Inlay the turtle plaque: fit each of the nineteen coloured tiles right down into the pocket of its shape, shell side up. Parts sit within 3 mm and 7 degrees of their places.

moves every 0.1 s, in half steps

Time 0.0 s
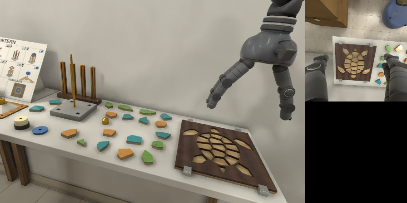C523 R567539355499600501402499520152t500408677i515590678m485590678e528430253

R496496497
B500503505
B500511519
B499521537
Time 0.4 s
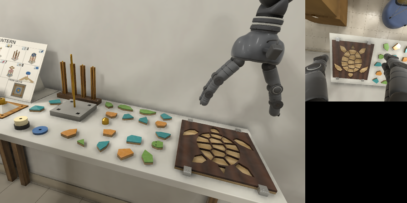C523 R561539364499600501401498516152t500408677i515590678m485590678e526430258

B498530551
R490492503 B498536560
B499537563
B499535560
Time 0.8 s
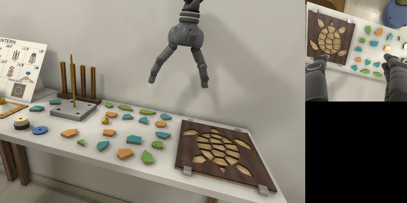C523 R522538402499600500400499499152t500408677i515590678m485590678e509430290

B499529550
B499520535
B499510517
hold
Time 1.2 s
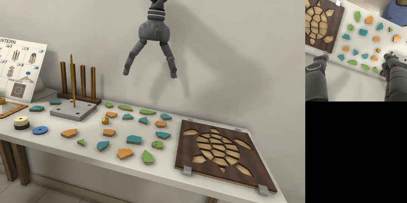C523 R503539417499600500400499490152t500408677i515590678m485590678e496430308

hold
hold
hold
hold
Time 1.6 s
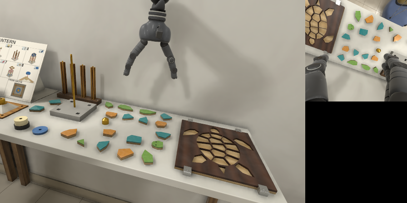C523 R503539417499600500400499490152t500408677i515590678m485590678e496430308

hold
hold
hold
hold
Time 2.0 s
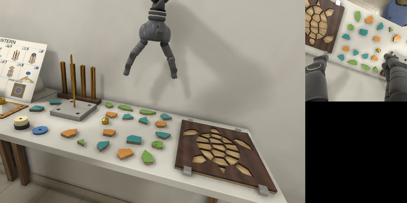C523 R503539417499600500400499490152t500408677i515590678m485590678e496430308

hold
Rt500510505i500491504m500491504
Rt500552513i500473510m500473510
Rt500591507i500445512m500445512
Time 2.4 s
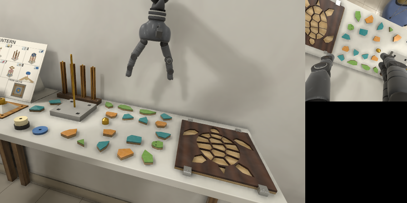C523 R503539417499600500400499490136t500423683i515582682m485582682e496430308

Rt500616482i500433507m500433507
Rt500591471i500451502m500451502
Ri500474499m500474499
Ri500488499m500488499
